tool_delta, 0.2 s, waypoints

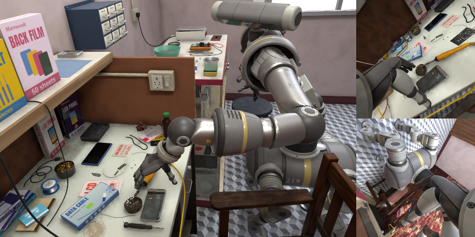R 352 653 1340, -54 29 -79, 82 42 -40, 81, tips 13 -10 103, 18 89 104, 3 90 105, -11 90 102, -24 88 86. L -89 530 556, 7 100 0, 99 -7 -14, 81, tips 13 10 103, 18 -89 104, 3 -89 105, -11 -90 102, -24 -88 86. Camera 1386, -3 50 86, 100 6 0

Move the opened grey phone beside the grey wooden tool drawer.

R518526560503505503500t500500500 L492495512502500499500
